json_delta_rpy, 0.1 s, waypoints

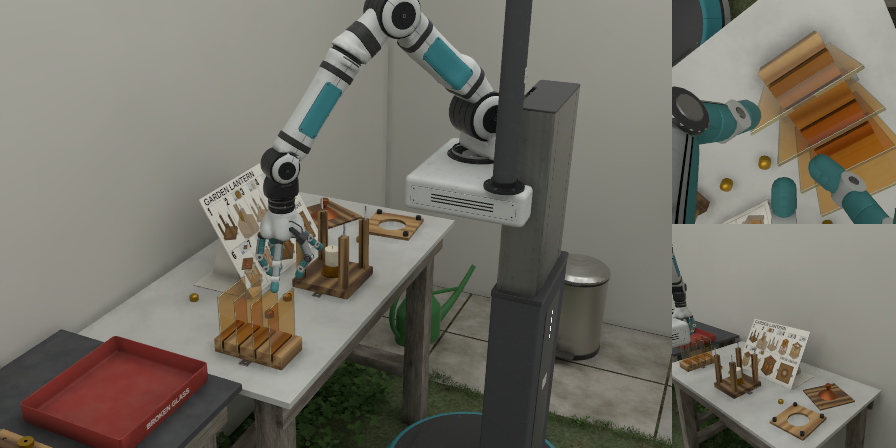R 375 413 225, 0 0 -100, 100 4 0, 44, tips 0 -37 147, 113 -37 129, 15 21 147, -16 22 147, -113 -36 129. Base. Camera -481 1839 1073, 41 -82 -41, -89 -45 -1

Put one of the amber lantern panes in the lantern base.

{"arm": {"position": {"x": -3.7, "y": 21.6, "z": -20.2}, "rotation": {"roll": 0.4, "pitch": 0.3, "yaw": -2.0}, "grip": 0.17, "thumb": {"thumb_x": 0.0, "thumb_y": 11.0, "thumb_z": 0.0}, "index": {"index_x": -0.8, "index_y": -0.1, "index_z": 0.2}, "middle": {"middle_x": -4.0, "middle_y": -5.0, "middle_z": -1.0}, "ring": {"ring_x": 4.0, "ring_y": -6.0, "ring_z": -1.0}, "little": {"little_x": 0.6, "little_y": 0.3, "little_z": -0.3}}, "base": {"forward": 0.5, "left": -0.1, "turn_left": 0.0}}
